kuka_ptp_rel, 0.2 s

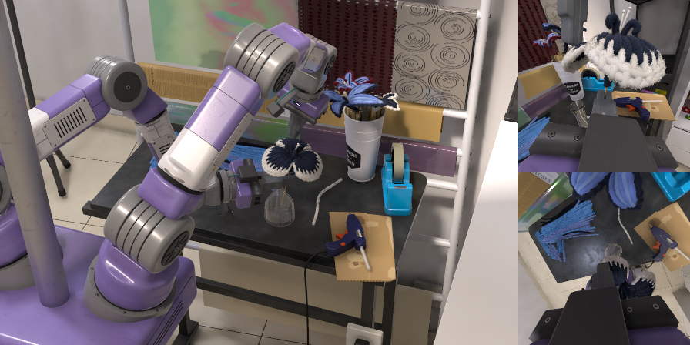R joints 12 32 2 89 -6 45 4, 543 -242 245, 21 25 -95, -19 -94 -29, 0. L joints -29 80 -6 97 -26 -70 -24, 504 -239 144, 59 -81 -7, -78 -54 -31, 1. Torso joints 248. Camera -887 -757 1271, 74 31 -60, 37 -93 -3

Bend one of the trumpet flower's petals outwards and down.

R: PTP_REL {A1 -0.17, A2 1.27, A3 -0.08, A4 -0.66, A5 -0.09, A6 -0.61, A7 0.18}
R: GRIP(0.3)
L: PTP_REL {A1 0.06, A2 -0.06, A3 -0.03, A4 0.03, A5 -0.09, A6 -0.01, A7 0.04}
L: GRIP(0.0)
